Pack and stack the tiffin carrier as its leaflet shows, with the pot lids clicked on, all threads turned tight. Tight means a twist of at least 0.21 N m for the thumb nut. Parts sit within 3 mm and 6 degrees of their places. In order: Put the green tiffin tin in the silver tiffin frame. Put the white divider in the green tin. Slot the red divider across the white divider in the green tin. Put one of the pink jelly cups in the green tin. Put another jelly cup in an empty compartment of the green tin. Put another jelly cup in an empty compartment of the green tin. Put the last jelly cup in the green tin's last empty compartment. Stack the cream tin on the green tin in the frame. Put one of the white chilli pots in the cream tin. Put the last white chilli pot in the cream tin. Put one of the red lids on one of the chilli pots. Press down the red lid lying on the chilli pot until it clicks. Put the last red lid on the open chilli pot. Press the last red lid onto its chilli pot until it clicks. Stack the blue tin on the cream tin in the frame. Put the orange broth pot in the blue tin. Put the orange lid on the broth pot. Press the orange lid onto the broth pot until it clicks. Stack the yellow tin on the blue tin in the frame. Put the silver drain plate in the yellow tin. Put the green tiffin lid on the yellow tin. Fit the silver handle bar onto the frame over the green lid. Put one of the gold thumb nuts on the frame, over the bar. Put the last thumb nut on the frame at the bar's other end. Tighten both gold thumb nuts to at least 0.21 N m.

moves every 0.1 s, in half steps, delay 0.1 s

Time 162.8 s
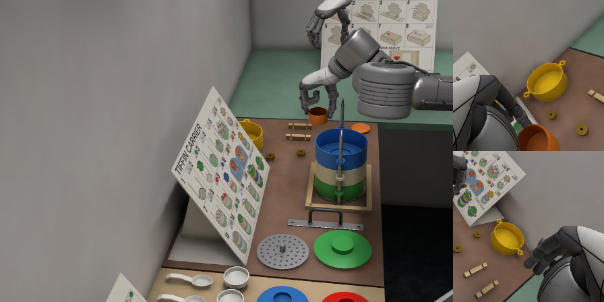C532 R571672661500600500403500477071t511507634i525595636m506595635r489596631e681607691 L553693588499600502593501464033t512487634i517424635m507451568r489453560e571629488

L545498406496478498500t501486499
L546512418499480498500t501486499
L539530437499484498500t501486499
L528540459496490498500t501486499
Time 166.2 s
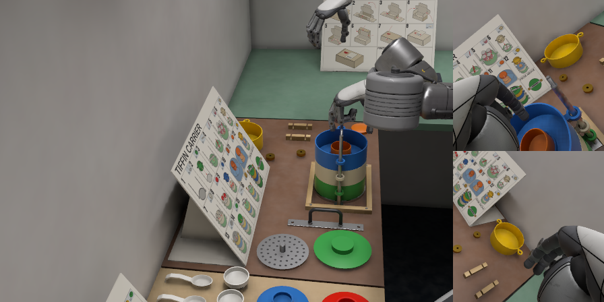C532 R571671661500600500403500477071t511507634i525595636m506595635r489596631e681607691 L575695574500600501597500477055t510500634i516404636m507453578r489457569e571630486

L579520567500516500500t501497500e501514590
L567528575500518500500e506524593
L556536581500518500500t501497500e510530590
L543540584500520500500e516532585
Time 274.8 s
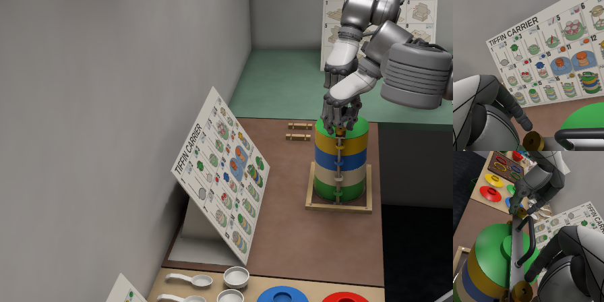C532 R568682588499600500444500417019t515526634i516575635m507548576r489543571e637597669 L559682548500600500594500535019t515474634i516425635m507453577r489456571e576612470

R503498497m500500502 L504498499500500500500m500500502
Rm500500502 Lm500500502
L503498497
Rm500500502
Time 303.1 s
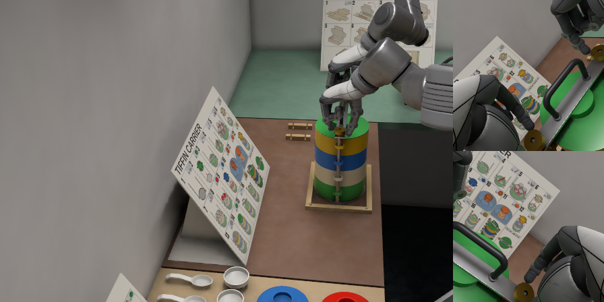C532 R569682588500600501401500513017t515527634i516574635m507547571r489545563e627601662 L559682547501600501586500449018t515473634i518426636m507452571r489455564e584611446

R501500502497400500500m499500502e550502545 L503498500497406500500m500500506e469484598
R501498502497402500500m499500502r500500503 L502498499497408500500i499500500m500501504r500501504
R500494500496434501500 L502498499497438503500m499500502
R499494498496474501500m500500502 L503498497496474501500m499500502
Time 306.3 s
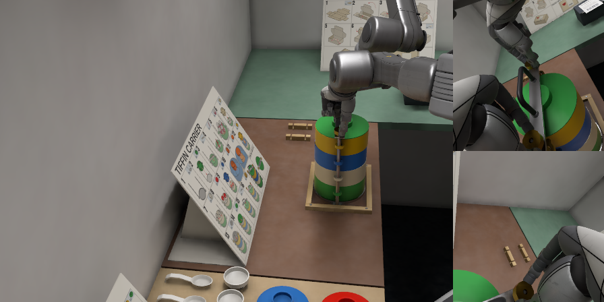C532 R569682588500600500456500590010t516532634i516569635m507549568r489547560e613598640 L559682548500600500509500400010t516468634i516431635m507452568r489454560e588607443

R501498502t500499500i500501500 Lt500501500i502500500
Li502500500
R501498502500488500500t500499500 L501498502500488500500i501500500
R503498500500456500500i500501500 L503498500500460500500t500501500i501499500e502500496
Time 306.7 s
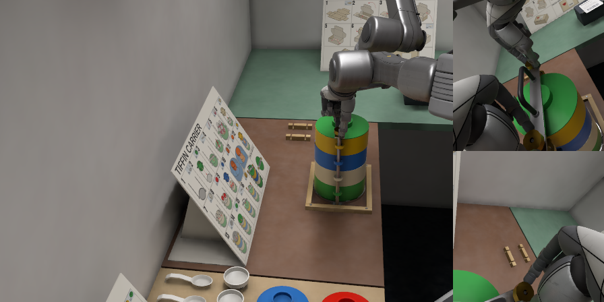C532 R569682588500600500455500589014t515530634i516571635m507549568r489547560e613598641 L559682548500600500511500401013t515469634i518429635m507452568r489454560e588606443

R504498502500430500500t499497500i500504500 L506498501498436501500t500502500i501498500e497526487
R504498502498412501500 L507500502500420500500
R504500502498402501500i500502500m500500501e550522586 L504500502501412502500
R503500503498398501500m500499506r500498505 L503498503501406502500
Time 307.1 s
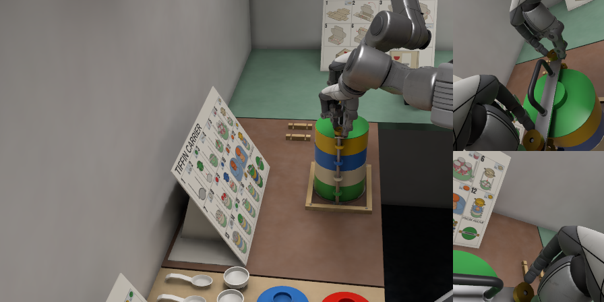C532 R569682588500600501416500554018t515527634i516574635m507549568r489547560e621601655 L559682547501600500556499417016t515471634i520427635m507452568r489454560e587611441

R503498503498398501500 L503498503501406502500t500501500i499500500m500501504r500501503
R503498503498398501500m500500506r500499506e562522576 L501500502498406501500t500502500i498499500m500501506r500502506
R504498502497396500500i500501500m500500503r500499506 L501500502498406501500i498499500m500500507r500502508
R504498502497398500500m500500502r500499505 L503498500498406501500i498499500m500500507r500502507e468484596
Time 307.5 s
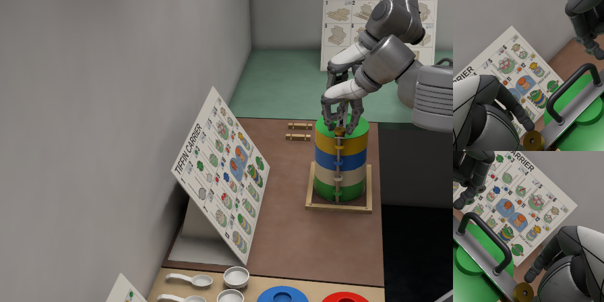C532 R569682588500600502402501481018t515527634i516574635m507548574r489545566e633604670 L559682548501600501596500473016t515472634i518427635m507453572r489455564e581612454

R501498502497402500500m500500502r500498504e530470509 L503498500497410500500m500500506r500501505e477468601
R500496500496430501500m500500502r500499502e514458489 L502498499496436501500i499499500m500500502
R499494498m500500502 L502498496496472501500m500500502
R500496497498494501500m499500502 L503500495m500500502r500500501
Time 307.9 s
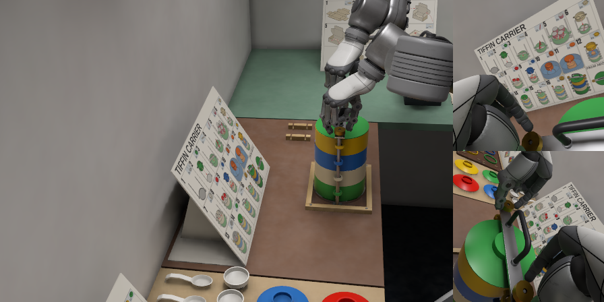C532 R569682588500600500429500430019t515527634i516575635m507548576r489543571e638598670 L559682548500600501597500526018t515473634i517425635m507453578r489457571e578608468

Rm499500502
Rt500501500m500500503
R502498499500494500500t501504500i500496500 L502498499500496500500t500497501i499504500
R502496496500486500500t501505500i500495500m500500502 L502496499500490500500i500505500
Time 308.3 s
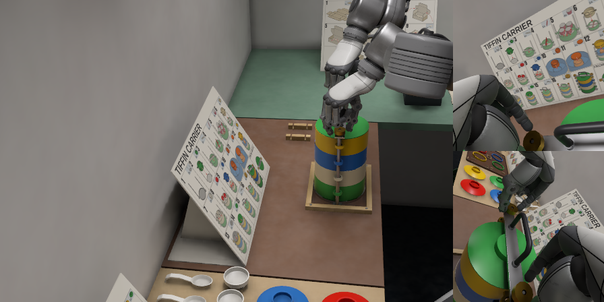C532 R569682588499600500430500429018t515527634i516576635m507547579r489543571e638598670 L559682548500600500596500527018t515473634i517425635m507453580r489457571e578608469

R502498496500488500500t501505500 L503498497500492500500t501496500i500505500
R502500496500494500500t500499500i500495500 L503500497500496500500t501494500i500505500
Ri500495500 Lt500496499i500503499
Ri500495500 Lt501488496i502513496m500500498r500500498
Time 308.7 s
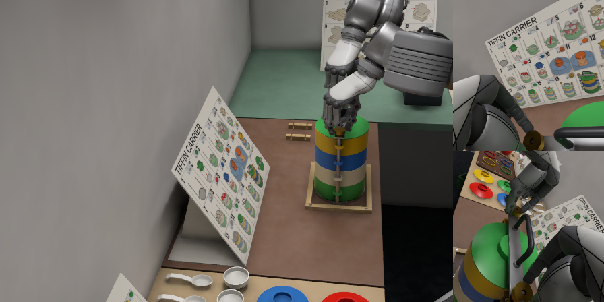C532 R569682588500600500435500424014t515529635i517570636m507547580r489543571e637597669 L559682548500600500595500532013t515470635i516429636m507453580r489457571e577607470

Rt500504499i500498499 Lt502479493i504522492m500500496r500500497
Rt502515496i502489496m500500498r500500498 L502500499t502474491i504525491r500500497
R504500499502522499500t502525493i503481493m500500496r500500497e495528512 L502500499500528500500t502475491m500500497r500500497
R504502499502552499500t503528491i504477491r500500497 L502500499500564500500t502475491m500500497r500500497
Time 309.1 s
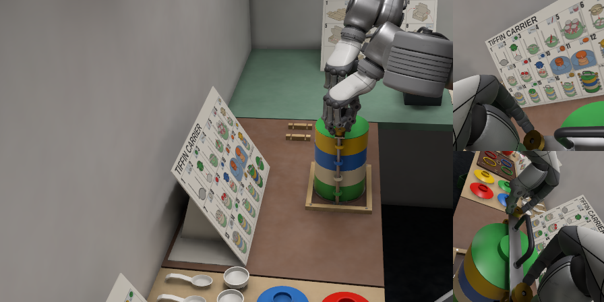C532 R568682588500600500434500425012t515529634i517568635m507547580r489543570e637599670 L559682548500600500596500529011t515469634i517431635m507453576r489457568e578608467

R503500497500572500500t503526491m500500497r500500497 L503500497500586500500t502475492m500500497r500500497e521516415
R503500497500580503500t502525492i504476491m500500497r500500497 L502500496501594502500t502476492m500500497r500500497
R503500497500582503500t502525492m500500497r500500497 L502500496503598500500t502476492m500500497r500499497
R502500496498580501500t502524492m500500497r500501497 L502500496502598499500t502476492m500500497r500499497e533512421
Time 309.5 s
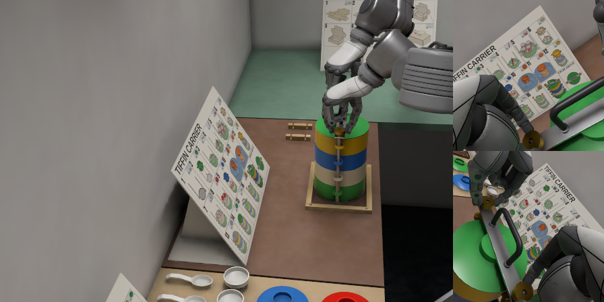C532 R569682588500600500405500469010t515531634i517568635m507548575r489543566e633605670 L559682548500600499594500467010t516468634i516431635m507453573r489457565e583611449

R502500496500580500500t502525492m500500497r500501497 L502500496502598499500t502476492m500500497r500499497
R503500497500580500500t502525491i504477491m500500497r500501497 L502500499502598499500t502476492m500500497r500499498
R503500497503576500500t502525491m500500497r500501497e449482431 L500500497503592500500t501477492m500499497
R502500496503568500500t502525491m500500497 L500500497503582500500t501477492r500498499
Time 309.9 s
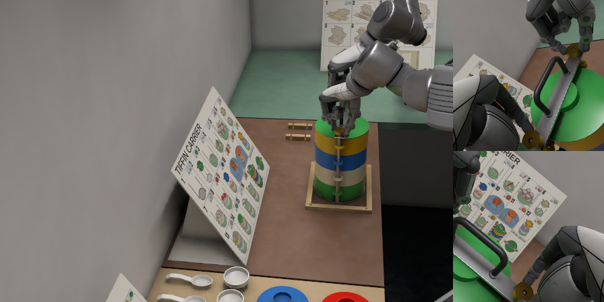C532 R569682588500600499402500520010t515531634i517567635m507548572r489544563e626604663 L559683548500600498556499417010t516468634i516431635m507452570r489455561e587610442

R502500496503560500500t502525492m500500497r500501498 L500498500502570499500t501477492
R502500499502538499500t502524492m500501498r500502499 L501498502502544499500t501477492e490506510
Rt502524492 Lt501477492
Rt502525492m500501499 Lt501476492
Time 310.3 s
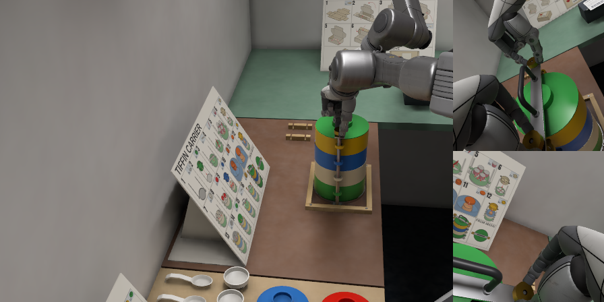C532 R569682588500600500419500558010t515531634i517567635m507548568r489546560e618601652 L559682548499600500510500400010t516468634i516431635m507452568r489453560e588607442

Rt502525492 Lt501477492
Rt502524492 Lt501477492
Rt501519494i503482494 Lt501482494i503518494
R502498499t500506498i501494498 L501498502t500494499i501506499
Rt500499500i500501500 L501496502t500501500i500499500
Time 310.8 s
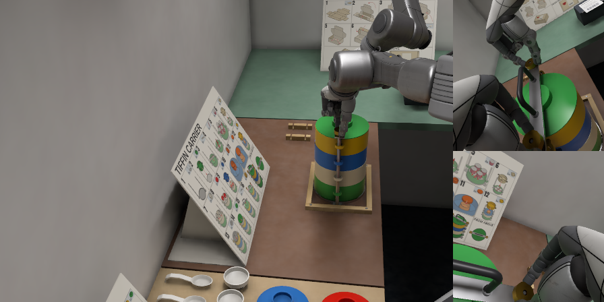C532 R569682588500600500419500558011t515531634i516568635m507549567r489547560e618601652 L559682548500600500510500400011t515468634i516431635m507452568r489453560e588607443

hold
R500498500500496500500 L503498500500496500500i500499500
R503498500500478500500t500499500i500501500 L503500500500470500500t500500499
R504498502500458500500t500498500i500503500e522508536 L503500500500440500500t500502500i500497500e501516489
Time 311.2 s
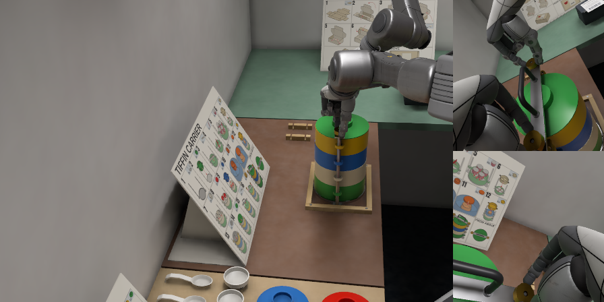C532 R568682588500600500415500553014t515529634i516570635m507549567r489547560e619602654 L559682548500600500519500402014t515470634i516428635m507452568r489453560e588606442

R504498502500446500500t499496500i500504500 L506498501500424500500t499503500
R503498500498436501500 L506498501501412502500
R501500502498432501500t500498500m500499502r500499502 L503498503501404502500t500502500m500501503r500501503
R503500503498430501500t500501500i500501500m500498507r500498505e544516554 L501498504501402502500m500501507r500502506
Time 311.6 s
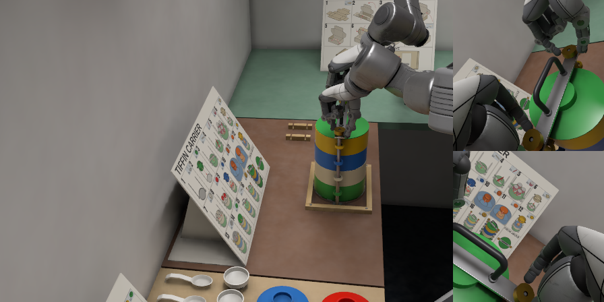C532 R568682588500600501401500511020t514525634i516574635m507549568r489547561e627605664 L559682547501600500573499432018t515473634i516426635m507452568r489454561e586612443

R503498503499428498500t500501500m500498508r500499506 L501498502500402503500i500499500m500502508r500503507
R503498503499428498500i500501500m500499508r500499506 L503498500498402501500m499501508r500502507
R503498500498430501500m500500505r500499505 L503498500498402501500m499500505r500501505
R503498500497430500500m500501504r500498504e526486512 L501498502498402501500e475468608
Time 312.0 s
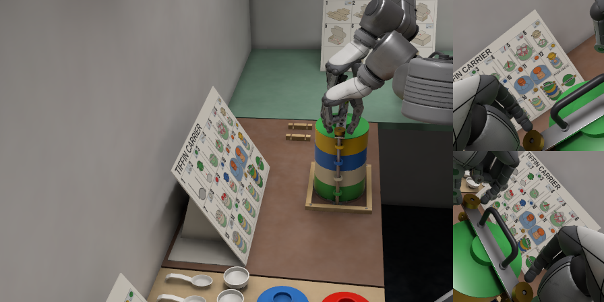C532 R569682588500600502409501459018t515526634i516575635m507546577r489545568e635605672 L559682548501600502600499497018t515473634i516425635m507454578r489457570e579612458

R500498500497442500500m500500502r500499503 L501498502496420501500m500499502
R502494499498470501500m500500502 L503496500496458501500r500500501
R502496499498492501500r500500501 Lm500500502
L503498495498498501500m500500501
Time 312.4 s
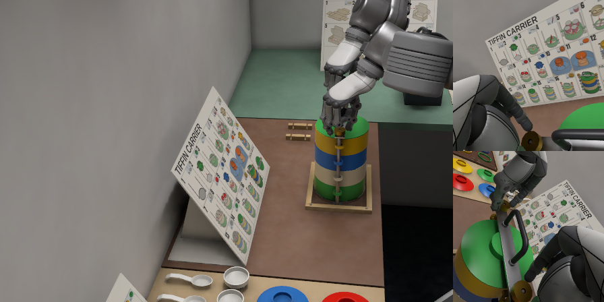C532 R569682588500600501423500437018t515526634i516575635m507547580r489544571e637602672 L559682548500600501594500533018t515473634i516425635m507453579r489457571e577608470

hold
hold
R503498497 L502498499t500498500i500502500
R503496495 L500496497t501497500i500504500
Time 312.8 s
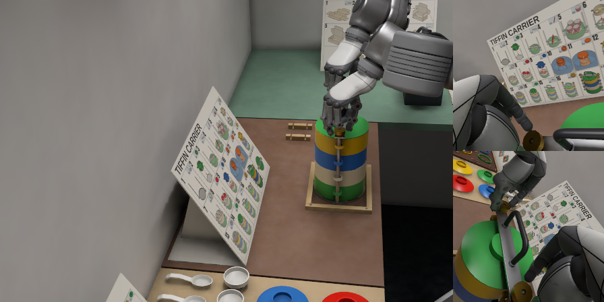C532 R569682588500600500422500437018t515526634i516575635m507547580r489544571e637603673 L559682548499600500594500533018t515473634i516425635m507453580r489457571e577608470

R503498495 L500498497i500504500
Lt501497501i500504500
R502500499 Lt500502500i500505500
L502500499
Lt500495499i500504499
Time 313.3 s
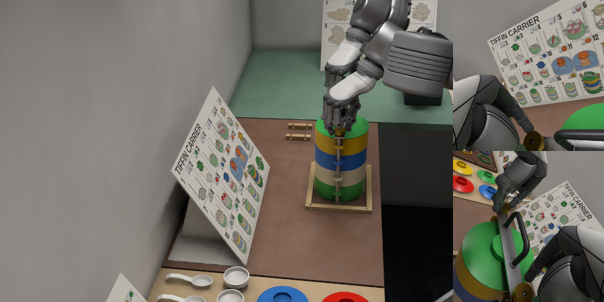C532 R569682588500600500422500437018t515526634i516575635m507547580r489544571e637603672 L559682548499600500594500533015t515472634i517430636m507453580r489457571e577608470

L503500497500506500500t502485497i502512496m500500498r500500498
L504500499500540500500t502475493i503521492m500500496r500500497e507506461
L504500499500576500500t502474492i504524491r500500497
L503500497500594500500t502475492m500500497r500500497
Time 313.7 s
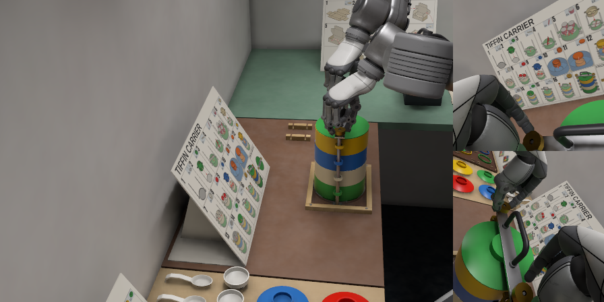C532 R569682588500600500422500437018t515526634i516575635m507547580r489544571e637603672 L559682548500600500599500514011t515469634i516431635m507453577r489457569e579609462

R502498496500498500500 L502500496502598499500t502477493i504524491m500500497r500500497e529520403
R502500499 L502500496502600499500t502477493m500500497r500500497
L503500497503600500500t502477492m500500497r500500497
L503500497503600500500t501477492m500500497r500499497e531500446
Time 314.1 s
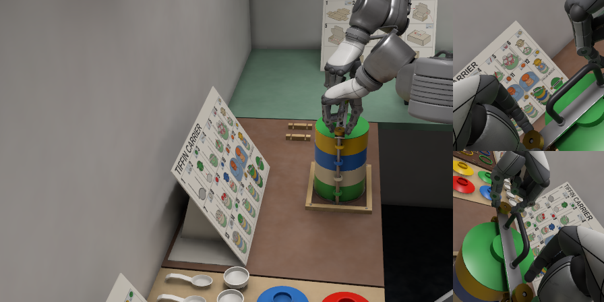C532 R569682588500600500423500436018t515526634i516575635m507547580r489544571e637603673 L559683548500600499584499445010t516468634i516431635m507453574r489457566e585612445

L502500496502598499500t501477492m500500497r500499497
R503498500500498500500 L500500497502586499500t501478492m500500497r500499497e517456502
L499500498502576499500t501478493i504524491m500500497r500499498
L500498500503562500500t501478493m500499498e494494515
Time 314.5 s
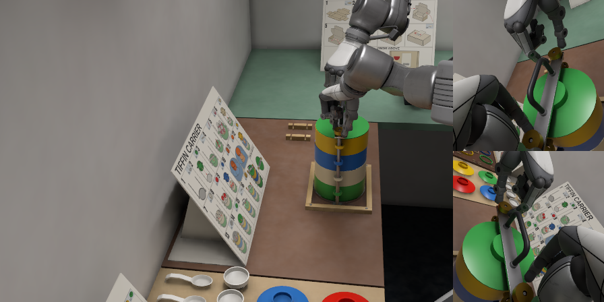C532 R569682588500600500424500436018t515526634i516575635m507547580r489544571e637603672 L559683548500600499531499405009t516467634i516431635m507453570r489455562e589604443

L500498500503534500500t501478493m500499498r500498499
Lt501477492i504524491m500499499
Lt501477492m500499499
Lt501478492
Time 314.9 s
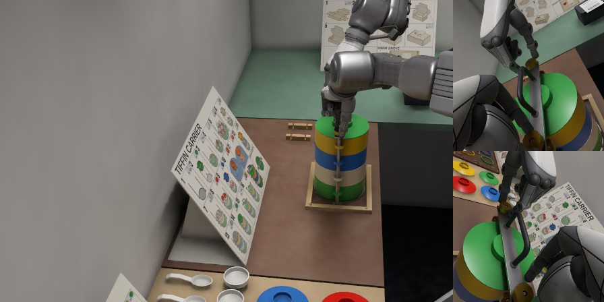C532 R569682588500600500424500436018t515526634i516575635m507547580r489544571e637603672 L559682548499600500510500400010t516468634i516431635m507452568r489453560e588606443

Lt501478492
Lt501477492
Lt501477493
Lt500477493
R501498502 Lt500477493
Lt500477492
Lt500477492
Lt500480494i504521493
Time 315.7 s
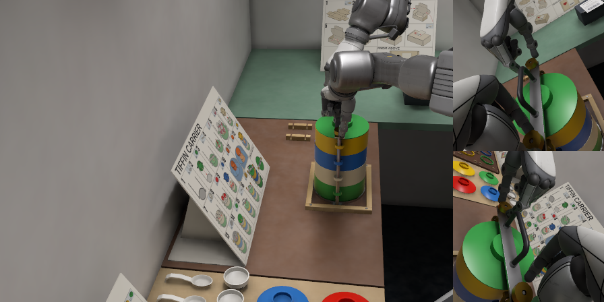C532 R569682588500600500424500436018t515526634i516575635m507547580r489544571e637602673 L559682548500600500510500401010t516468634i516431635m507451567r489453560e588606443

L501498502500502500500t500492498i502509498
R502498499 L501496502t500501500i500499500
L501496502500500500500
R502500499 L501498502500498500500
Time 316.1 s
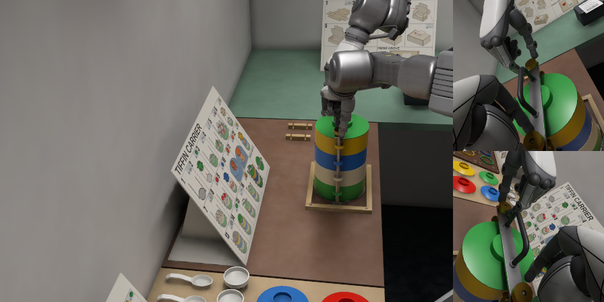C532 R568682588500600500424500436018t515526634i516575635m507547580r489544571e637602672 L559682548500600500509500400014t515470634i517430635m507451567r489453560e588606443

L503500500500476500500t500500499i500499500
L504500499500448500500t500501500i500498500e504500492
L506498501500430500500t500503500i500496500e494534487
L506498501500418500500
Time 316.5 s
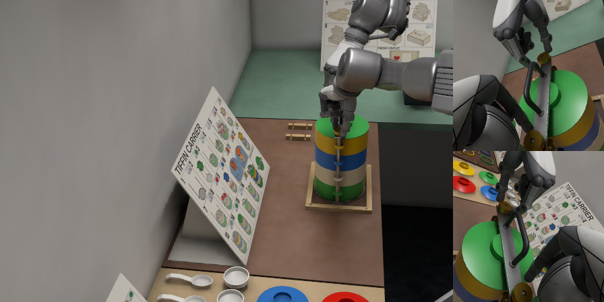C532 R568682588500600500424500436018t515526634i516575635m507547580r489544571e637602672 L559682548500600499541499409016t515472634i516428635m507451567r489453560e588607442

R503500500500502500500 L502498499501408502500t500502500i500499500m500500501r500501501
L501498502503406503500i500499500m500501506r500502505
L503498503500406503500m500502508r500501506e466506559
R503498500 L503498503498406501500m500502508r500501506e465488580
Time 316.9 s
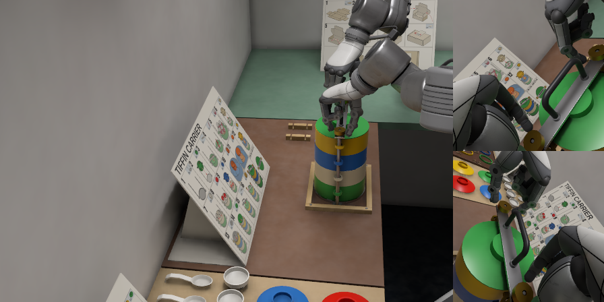C532 R568682588500600500423500436018t515526634i516575635m507547580r489544571e637603673 L559682548501600501585500447018t515474634i516426635m507452571r489455563e585612444

L503498503498404501500m500500507r500501506
R502498499500502500500 L503498500498404501500e470482599
L503498500498418501500m500500502r500501503
L503498500496452501500m499500501
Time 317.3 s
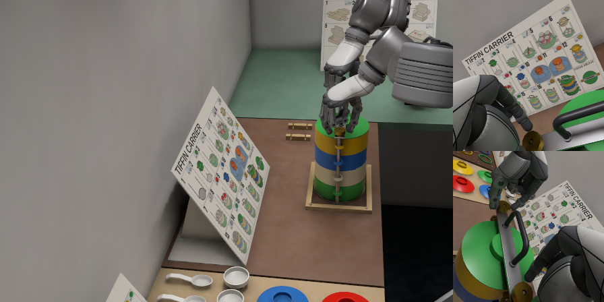C532 R568682588500600500422500437018t515526634i516575635m507547580r489544571e637603672 L559682548500600502598500520019t515474634i517425635m507453579r489456570e578608465

hold
L503498497m500500501
Lm500500501
hold
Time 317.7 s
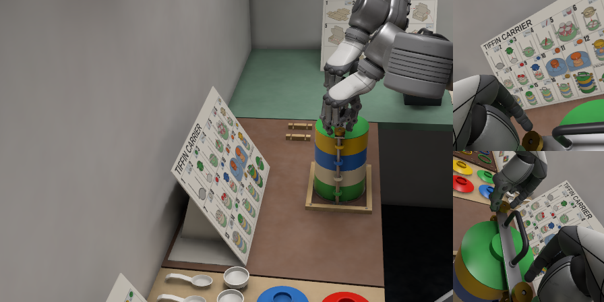C532 R568682588500600500422500437018t515526634i516575635m507547580r489544571e637603672 L559682548500600500596500527018t515474634i517425635m507453580r489457571e578608469

L502498499
R503498500 Lt501496500i500503500
R504496499 L502496496i500504500
Lt501496500
R503500497 L500500497t500501500i500504500
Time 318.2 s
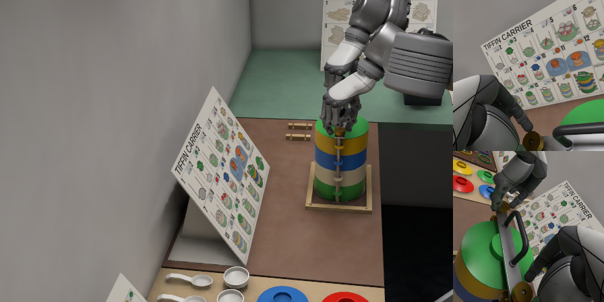C532 R569682588500600500422500437018t515526634i516575635m507547580r489544571e637603673 L559682548500600500596500527015t515471634i517427635m507453580r489457571e578608469

Li500504500
L502500499i500504500
Lt500498500i500501500
Lt501488498i501510497m500500498r500500499
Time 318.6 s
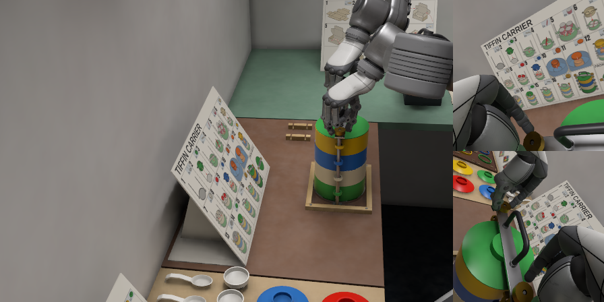C532 R569682588500600500422500437018t515526634i516575635m507547580r489544571e637603673 L559682548500600500596500527015t515473634i517430636m507453580r489457571e578608468

L503498497500532500500t502479494i503519493m500500496r500500497
L504500499500574500500t503475492i504524491e516516425
L503500497503598500500t502476492m500500497r500500497
R502498496501498502500 L503500497503606500500t502476492i503524491m500500497r500500497e533522398
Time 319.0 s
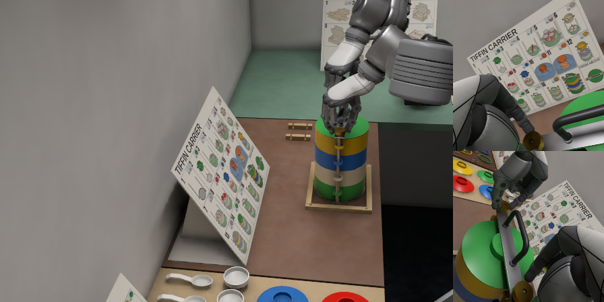C532 R569682588500600500422500437018t515526634i516575635m507547580r489544571e637603673 L559682548500600499600500502010t515469634i517432635m507453577r489456568e579609461

L503500497502608499500t502477493m500500497r500500497
L502500499502608499500t502477493m500500497r500500497
L500500497503598500500t502477493m500500497r500499497e528490456
L500500497503588500500t502477492m500500497r500499497
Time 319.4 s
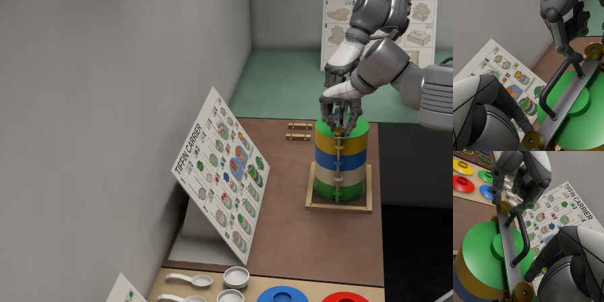C532 R569682588499600500423500436018t515526634i516575635m507547580r489544571e637603673 L559683548500600499565499424010t515468634i516432635m507453573r489456564e587610442

R503498500500498500500 L500498497503576500500t501477492m500500497r500499497e512460508
L499498498503546500500t501477492m500500497r500499498
Lt501477492m500499498
Lt501477492m500499498r500498499
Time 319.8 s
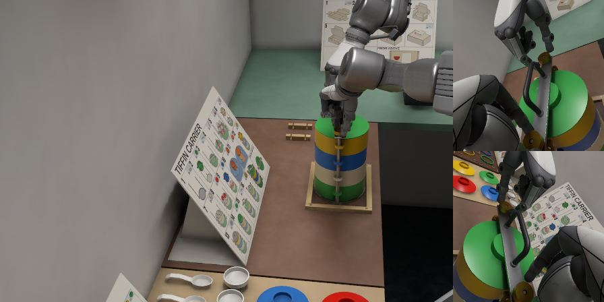C532 R569682588499600500424500435018t515526634i516575635m507547580r489544571e637603673 L559682548499600500527500404010t516468634i516432635m507453569r489455561e589605442

Lt501477492m500499499
Lt501483495i503519494
R502498499 L500498500t500494499i501507499r500501500
R500496497 L501496502t500501500i500499500m500501501r500501501
R500498497
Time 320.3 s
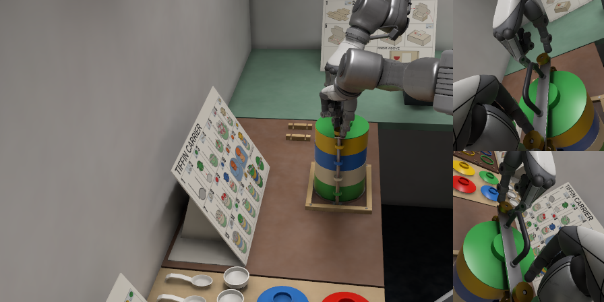C532 R569682588499600500424500436018t515526634i516575635m507547580r489544571e637602672 L559682548500600500527500404012t515470634i516431636m507452568r489454561e589605442

R502500499 L500498500500496500500i500499499
R503500500500496500500 L502500499500468500500t500500499i500499500e495518497
R503498500500490500500 L504500499500436500500t500502500i500497500
R503498500500488500500 L504498499500418500500t500503500i500497500
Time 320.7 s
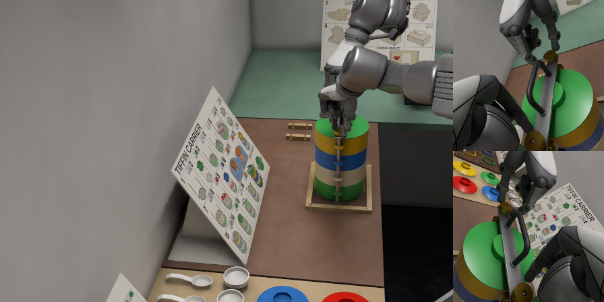C532 R568682588500600500426500433018t515526634i516575635m507547580r489544571e637602672 L559682548500600499549499413015t515471634i516428635m507453569r489454561e588608441

R502498499500488500500 L503498500501408502500
R503500500500486500500 L503498503501402502500m500500503r500501503
R503500500500486500500 L503498503500400500500i500499500m500500507r500501505e466494575
R501498502500486500500e495486488 L503498503498402501500m500501508r500501506
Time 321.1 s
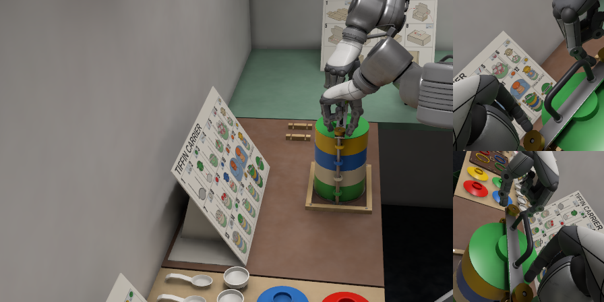C532 R568682588500600500433500426018t515526634i516575635m507547580r489544571e637600671 L559682548501600501594499465018t515473634i516426635m507453572r489455564e583610450

R503498500500486500500 L503498500497402503500m500500506r500501506
R503498500500486500500 L503496500497402503500m500500505r500501505e474480607
R503500497500486500500 L503498500497402500500m500500502
R503498497500490500500 L503498500497428500500m500500502
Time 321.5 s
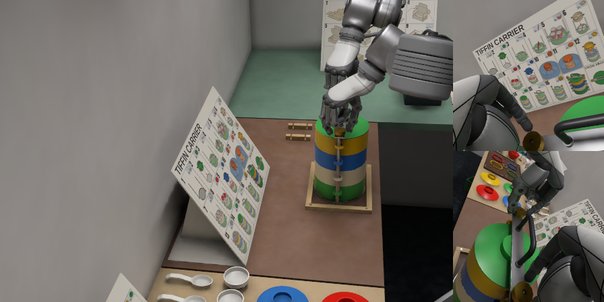C532 R569682588500600500441500419018t515526634i516575635m507547580r489544571e637598670 L559682548500600502593499536018t515473634i516425635m507454579r489456570e578606470

L503498500496466501500r500500501
L503498497
hold
hold
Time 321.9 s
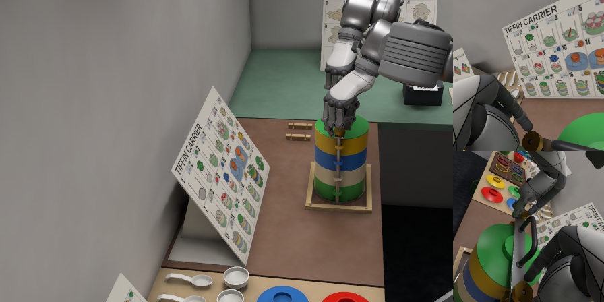C532 R569682588500600500443500418018t515526634i516575635m507547580r489544571e637598670 L559682548500600500587500549018t515473634i516425635m507454579r489456571e577606475

hold
R502498499t501502500i500499500 L500498497500506500500t500499500
Rt501505500i500496500 L500496497500510500500t501496500i500504500
R503498497 L502498496500508500500
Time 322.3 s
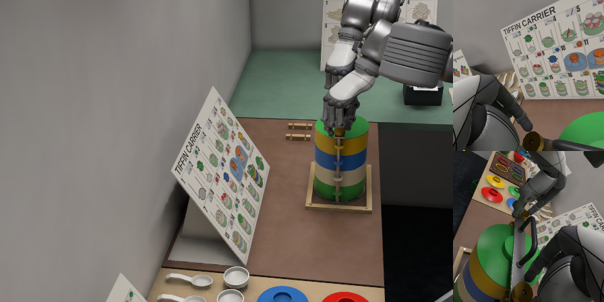C532 R569682588500600500443500418017t515527634i516575635m507547580r489544571e637598670 L559682548500600500588500547017t515473634i516425635m507454579r489456571e577606475

Rt501504500i500495500 Lt500499500
R503500497t500499500i500495500 Lt500502500i500504500
Ri500495500 L500500497i500504500
Rt500501500i500499500 Li500504500
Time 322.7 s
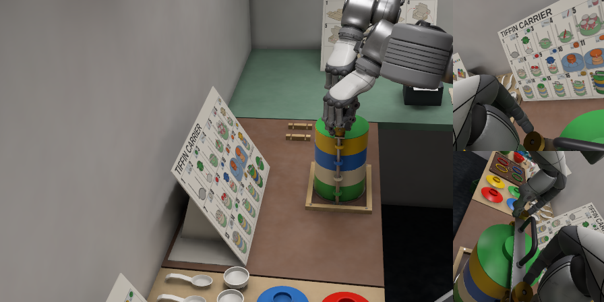C532 R569682588500600500442500418013t515528634i516569636m507547580r489544571e637598670 L559682547500600500589500545015t515473634i517430635m507454580r489456571e577606474

R503500497501504502500t502515496i502488496m500500499r500500499 L502500499500506500500t501493499i501505499
R504500499502526499500t503527492i504477491m500500497r500500497e499520511 L503500500500530500500t502479495i503517494m500499498r500500497e504502473
R504500499502552499500t504535487i506469486m500500496e496554527 L504500499500558500500t503468489i505527488m500500496
R504500499500568500500t503533487r500500497 L503498497503576500500t503468488i505529486r500500497
